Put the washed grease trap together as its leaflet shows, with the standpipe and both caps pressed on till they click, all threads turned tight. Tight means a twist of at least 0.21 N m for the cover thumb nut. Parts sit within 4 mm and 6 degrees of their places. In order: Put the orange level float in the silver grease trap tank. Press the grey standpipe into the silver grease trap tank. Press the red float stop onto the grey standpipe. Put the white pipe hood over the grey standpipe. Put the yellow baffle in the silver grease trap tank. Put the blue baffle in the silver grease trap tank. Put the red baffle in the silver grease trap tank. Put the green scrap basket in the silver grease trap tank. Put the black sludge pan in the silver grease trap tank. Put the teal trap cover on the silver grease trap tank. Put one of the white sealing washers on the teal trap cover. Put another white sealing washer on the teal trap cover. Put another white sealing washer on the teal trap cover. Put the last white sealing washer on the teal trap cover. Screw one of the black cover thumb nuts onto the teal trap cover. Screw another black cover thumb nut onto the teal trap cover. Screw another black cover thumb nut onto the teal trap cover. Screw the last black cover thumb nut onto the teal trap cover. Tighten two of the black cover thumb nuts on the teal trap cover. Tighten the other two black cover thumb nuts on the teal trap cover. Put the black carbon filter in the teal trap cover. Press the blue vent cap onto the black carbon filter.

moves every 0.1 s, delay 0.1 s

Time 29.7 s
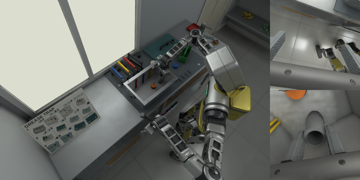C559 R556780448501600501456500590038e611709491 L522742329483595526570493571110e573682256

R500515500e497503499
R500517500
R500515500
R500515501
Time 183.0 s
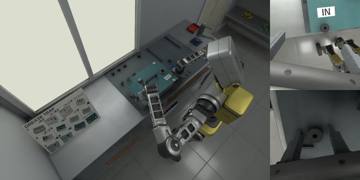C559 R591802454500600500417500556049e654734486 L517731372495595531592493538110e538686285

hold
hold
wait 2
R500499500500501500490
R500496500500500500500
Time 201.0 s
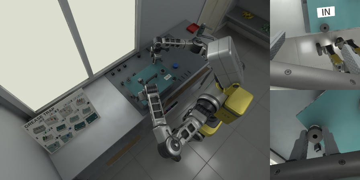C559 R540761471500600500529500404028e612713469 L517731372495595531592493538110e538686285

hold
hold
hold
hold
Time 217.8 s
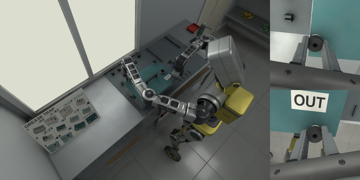C559 R577762429500600500557500582026e627713480 L487761425500600499548499412026e520710361

R500500501500556500500 L500500501500556500500
R500500501500556500500 L501500501500556500500
R500500501500556500500 L501501501501556500500
R500500501500556500500 L500501501500556500500e499498499
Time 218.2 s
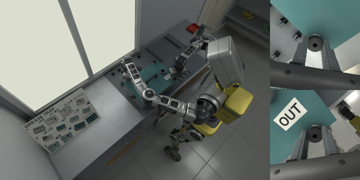C559 R577762429500600500599500513026e627714480 L487761425500600500468500405026e520709361

R500500501500549500510 L500501501500549500510
R500500501500510500500 L500500500500510500500
R500500500500468500500 L500500500500468500500
R500500500500448500500e499496500 L500500500500448500500
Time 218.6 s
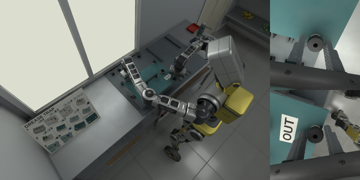C559 R577762429500600500597500476036e627715480 L487761425500600500435500424036e520709361

R500500499500444501500e501496501 L500500500501444500500e500498499
R500500500500444500500 L500500500500444500500
R500499500500444500500 L500499500500444500500
R500501500500444500500 L500502500500444500500
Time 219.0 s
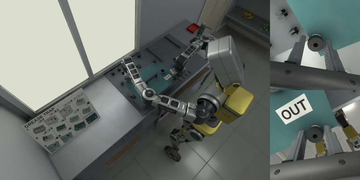C559 R577762429500600500584500555036e627714480 L487761425500600500512500401036e520709361

R500500500500444500500 L499500500500444500500e499499499
R500500500500444500500 L500500500500444500500
R500500500500444500500 L500499500500444500500
R500500500500445500500 L500500500500445500500
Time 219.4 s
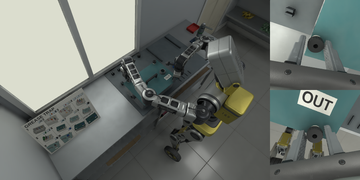C559 R577762429500600500516500599036e627714480 L487761425500600500582500442036e520709361

R500500500500445500500 L500500500500445500500e499499499
R500500500500444500500 L501500500500444500500
R500500500500444500500e500496500 L500500500500444500500
R500500500500444500500 L500500500500444500500
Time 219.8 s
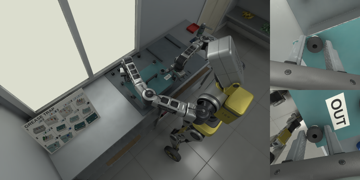C559 R577762429500600500438500578036e627714480 L487761425500600500598500521036e520709361

R500500500500444500500 L500500500500444500500
R500500500500444500500 L501501500500444499500
R499500500500444500500 L500500500500444500500e499499499
R500500500500444500500 L500500500500444500500
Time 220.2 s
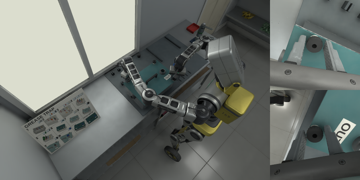C559 R577762429500600500400500506036e627713480 L487761425500600500550500587036e520710361

R500499500500444501500e500497500 L500499499500444500500
R500499500500444501500 L500500500500444500500
R500500500500444500500 L500500500500444500500
R500501500500445500500 L500500500500445500500e499499499
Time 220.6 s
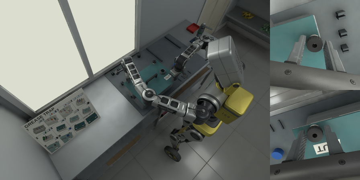C559 R577762429500600500428500430036e627713480 L487761425500600500469500595036e520710361

R500500500500445500500 L500500500500445500500
R500500500500444500500 L500500500500444500500
R500500500500444500500e501497501 L500500500500444500500e499500500
R500500500500444501500 L500500500500444500500
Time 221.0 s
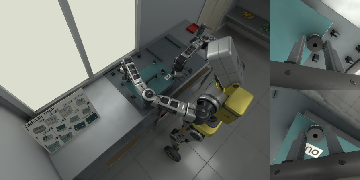C559 R577762429500600500503500400036e627713480 L487761425500600500409500541036e520710361

R500500500500448501500 L500500500500448500500
R500500500500467500500 L500500500500467500500
hold
R500500500500498500500
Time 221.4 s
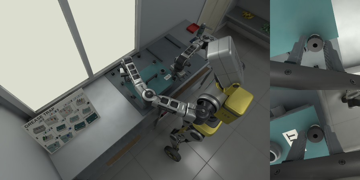C559 R577762429500600500559500419036e627713480 L487761425500600500402500482036e520710361

L500500500500500500500
hold
R500500500500504500485 L500500500500504500485
R500500500500523500500 L500500500500523500500e499497499
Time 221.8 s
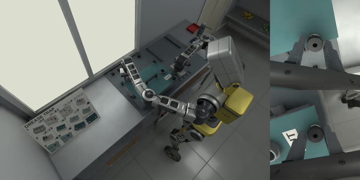C559 R577762429500600500559500419036e627713480 L487761425500600500402500483036e520710361

R500500501500544500500 L500501500500544500500
R500500501500554500500 L500501500500554500500
R500500501500556500500e499498499 L500501500500556500500
R500500500500556500490 L499501500500556500500
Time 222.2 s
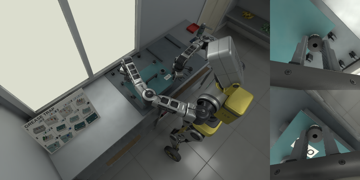C559 R577762429500600500500500400028e627713480 L487761425500600500411500545027e520710361

R500500500500556500500 L499500500500556500490e499498500
R500500500500556499500 L499500500500556500500
R500500500500556500500 L499500500500556500500
R500500500500556500500 L499501501500555500500
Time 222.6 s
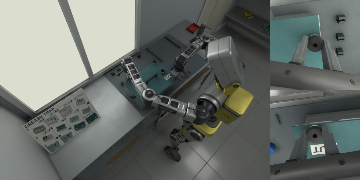C559 R577762429500600500425500433027e627713480 L487761425500600500473500596027e520710361

R500500500500556500500e500498500 L499501501500555500500e499498500
R500500500499556500500 L499501501501556500500
R500500500499556500500 L499501501500556500500
R500500500500556500500 L499501501500556500500
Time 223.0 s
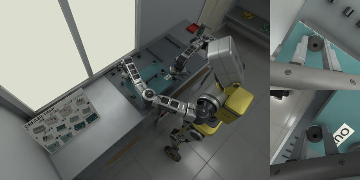C559 R577762429500600500401500510027e627713480 L487761425500600500553500585027e520710361

R500500500500556500500e501499501 L499501501500556500500e499499500
R500500500500556500500 L499501501500556500500
R500500500500556500500 L499501501500556500500
R500500500500556500500 L500501502500556500500
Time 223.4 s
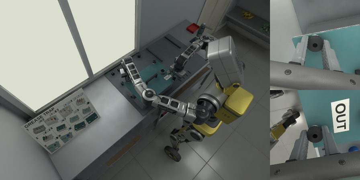C559 R577762429500600500441500581027e627713480 L487761425500600500598500518027e520709361

R500500500500556500500 L500500502500556500500e500498500
R500500501500556500500 L500500502500556500500
R500500500500556500500e501498501 L500500502500556500500
R500500500500556500500 L500500501500556499500
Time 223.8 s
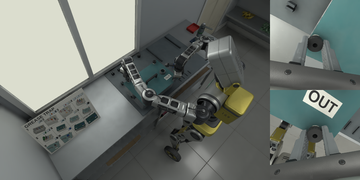C559 R577762429500600500520500598027e627714480 L487761425500600500580500440027e520709361

R500500500500556500500 L500501501500556499500
R500500501500556500500 L500501501500556500500
R500500501500556500500e500502500 L500501501500556500500e500498500
R500500501500556500500 L501501501500556500500
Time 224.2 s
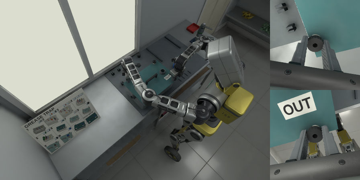C559 R577762429500600500586500551027e627715480 L487761425500600500509500400027e520710361

R500500501500556500500 L501501501500556500500
R500500501500556500500e499499499 L500501501500556500500
R500500501500549500510 L500501500500549500510
R500500501500511500509 L500501500500510500509e501498501
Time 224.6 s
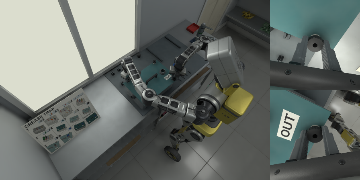C559 R577762429500600500596500472033e627715480 L487761425500600500433500426027e520710361

R500500500500469500500 L500500500500468500500
R500501499500449500500 L500499500500448500500
R500501499500445500500 L500500500500445500500
R499500500500445500500e500501500 L500500500500444500500e500498501
